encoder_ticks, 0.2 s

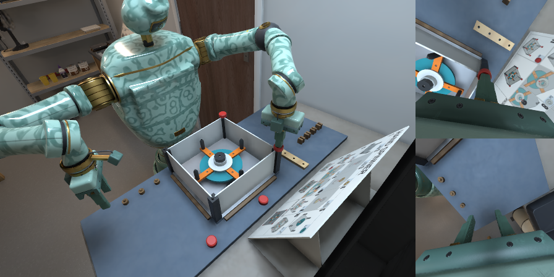R joints 128 76 -106 117 -120 118 -69, 421 -374 1000, 0 -1 -100, 94 -35 0, 46. L joints 117 21 -110 72 -101 98 -58, 598 136 968, 0 0 -100, 97 25 0, 0. Torso joints 258. Base. Camera 893 -313 1452, -65 40 -65, 62 78 -13
3500,2910,839,3378,683,3391,1267,46,3380,2283,794,2863,897,3161,1385,0,258,0,0,2048

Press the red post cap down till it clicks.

3502,2910,840,3379,683,3394,1266,46,3387,2283,794,2866,899,3167,1384,1,257,0,0,2048
